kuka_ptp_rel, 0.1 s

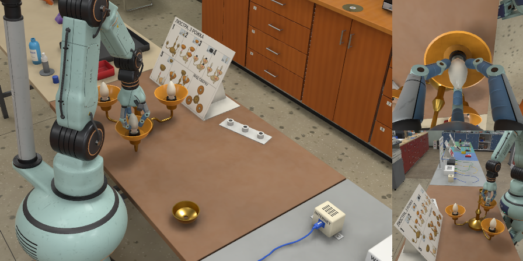R joints -22 2 138 -5 34 -102, 273 116 140, 0 0 -100, -63 78 0, 31, tips 0 -23 148, 21 12 148, -20 12 148. Torso joints 287. Base. Camera -629 -1047 1150, 59 56 -58, 69 -72 0

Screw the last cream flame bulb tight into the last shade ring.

PTP_REL {A1 0.07, A2 0.02, A3 0.03, A4 0.03, A5 -0.09, A6 5.96}
GRIP(15.8)
SET_thumb({thumb_x 0.0, thumb_y 4.5, thumb_z -2.3})
SET_index({index_x -5.1, index_y -3.0, index_z -2.2})
SET_middle({middle_x 5.3, middle_y -3.8, middle_z -2.3})
